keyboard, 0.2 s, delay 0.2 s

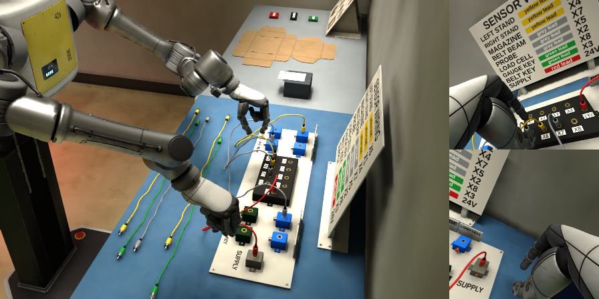R 2 752 768, 11 99 3, 90 -8 -43, 11, tips 15 31 134, 16 70 136, 7 47 80, -11 43 72. L 97 750 1185, 10 99 -9, -99 10 -3, 11, tips 15 -31 134, 17 -70 136, 7 -47 80, -11 -43 71. Base. Camera 926, 0 57 82, 100 -1 0

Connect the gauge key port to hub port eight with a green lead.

R> a29 f5 s5 k7 q2 j3 L> a18 f5 w30 i8 e2 x1
